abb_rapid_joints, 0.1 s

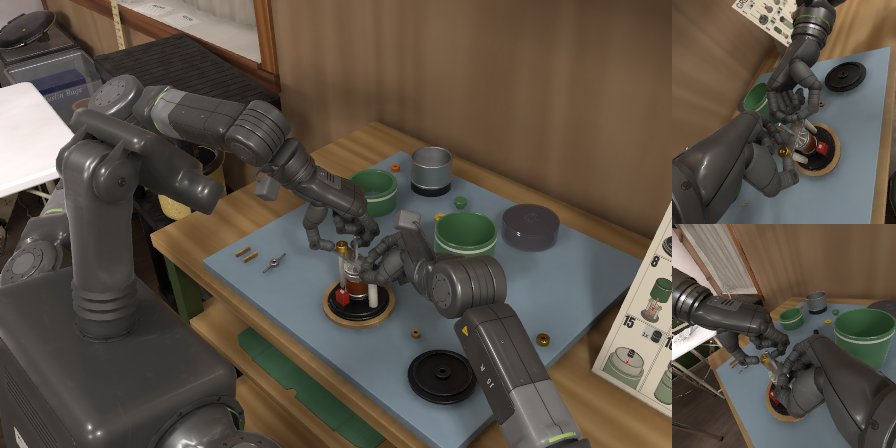R joints 85 52 -60 121 -80 47 -125, 433 -19 105, -37 73 -57, 89 46 1, 0, tips 20 40 105, 20 54 106, 7 44 71, -10 40 63, -21 40 58. L joints 124 39 -85 120 89 -69 43, 441 34 107, 0 -1 -100, -73 68 0, 11, tips 20 -29 107, 17 -66 108, 7 -44 68, -10 -42 60, -22 -41 54. Torso joints 149. Base. Camera -84 -587 745, 52 62 -59, 74 -67 -6
T_ROB_R: MoveAbsJ [85.3,51.7,-59.7,120.6,-80.0,46.8,-124.6], vmax, fine, tool0;
T_ROB_R: g_MoveTo 0.0;
T_ROB_R: Set_thumb [19.8,39.5,105.5];
T_ROB_R: Set_index [19.6,53.8,105.8];
T_ROB_R: Set_middle [6.6,44.0,71.1];
T_ROB_R: Set_ring [-9.8,40.4,63.1];
T_ROB_R: Set_little [-21.5,39.5,57.5];
T_ROB_L: MoveAbsJ [124.1,38.7,-85.1,119.6,89.4,-68.9,43.4], vmax, fine, tool0;
T_ROB_L: g_MoveTo 11.2;
T_ROB_L: Set_thumb [20.4,-28.8,106.7];
T_ROB_L: Set_index [17.3,-66.3,108.0];
T_ROB_L: Set_middle [6.8,-43.5,67.9];
T_ROB_L: Set_ring [-9.8,-41.5,59.7];
T_ROB_L: Set_little [-21.9,-40.8,54.0];
Set_torso [149.2];
Set_base [0.0,0.0,0.0];

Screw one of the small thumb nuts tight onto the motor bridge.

T_ROB_R: MoveAbsJ [84.7,51.8,-60.1,120.6,-80.2,46.9,-124.8], vmax, fine, tool0;
T_ROB_R: g_MoveTo 0.4;
T_ROB_R: Set_thumb [17.8,39.8,105.9];
T_ROB_R: Set_index [19.2,54.6,107.3];
T_ROB_R: Set_middle [6.6,44.0,70.6];
T_ROB_R: Set_ring [-9.8,40.5,62.8];
T_ROB_R: Set_little [-21.2,39.5,57.5];
T_ROB_L: MoveAbsJ [124.7,38.3,-85.4,120.0,88.5,-69.7,46.5], vmax, fine, tool0;
T_ROB_L: Set_thumb [18.8,-28.7,106.4];
T_ROB_L: Set_index [16.8,-66.7,107.9];
T_ROB_L: Set_middle [5.8,-43.6,73.3];
T_ROB_L: Set_ring [-9.8,-39.1,63.4];
T_ROB_L: Set_little [-21.3,-40.2,56.2];
Set_base [0.2,-0.1,0.0];
